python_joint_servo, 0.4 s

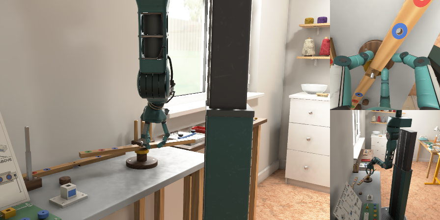R joints 89 0 90 27 -57 139, 135 -352 77, 4 1 -100, -57 82 -2, 42, tips 0 -37 152, 22 13 149, -22 13 150. Torso joints 811. Base. Camera -56 875 412, 11 -98 -16, -99 -12 1
arm.servo_j([1.550, -0.006, 1.569, 0.470, -1.002, 2.430])
arm.gripper.move(0.042)
arm.move_thumb(0.000, -0.037, 0.152)
arm.move_index(0.022, 0.013, 0.149)
arm.move_middle(-0.022, 0.013, 0.150)
torso.move(0.811)
base.move(0.000, 0.000, 0.000)

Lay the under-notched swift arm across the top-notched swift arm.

arm.servo_j([1.492, -0.015, 1.783, 0.401, -1.172, 2.562])
arm.gripper.move(0.075)
arm.move_thumb(0.000, -0.046, 0.152)
arm.move_index(0.039, 0.023, 0.152)
arm.move_middle(-0.040, 0.023, 0.153)
